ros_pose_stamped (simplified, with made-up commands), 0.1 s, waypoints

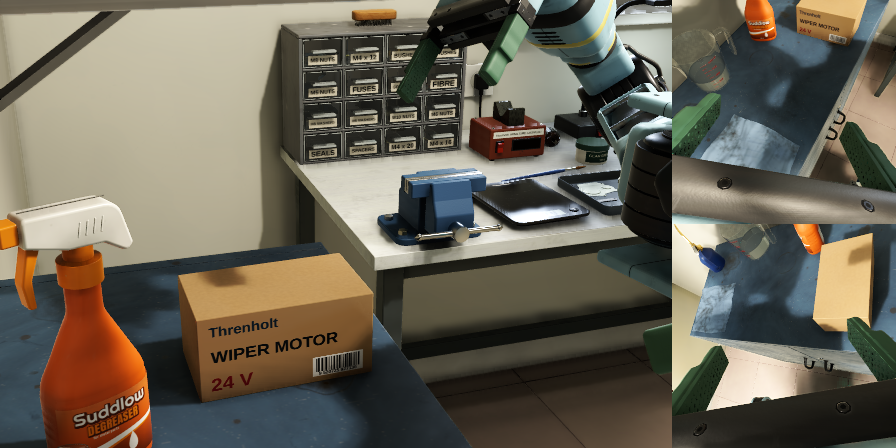R 238 -422 291, 69 35 -63, 17 -93 -33, 110. L 389 37 264, 32 -76 -56, -94 -19 -28, 110. Camera 746 273 480, -44 -81 -38, -88 48 0
right_pose: {position: {x: 0.2384, y: -0.4222, z: 0.2906}, orientation: {x: -0.903, y: -0.014, z: -0.387, w: 0.186}}
right_gripper: {position: 0.1100}
left_pose: {position: {x: 0.3890, y: 0.0366, z: 0.2637}, orientation: {x: 0.642, y: -0.606, z: 0.429, w: 0.190}}
left_gripper: {position: 0.1100}

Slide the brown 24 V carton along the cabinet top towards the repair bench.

right_pose: {position: {x: 0.2567, y: -0.4246, z: 0.2804}, orientation: {x: -0.900, y: -0.019, z: -0.388, w: 0.198}}
left_pose: {position: {x: 0.3893, y: 0.0367, z: 0.2637}, orientation: {x: 0.642, y: -0.606, z: 0.429, w: 0.190}}
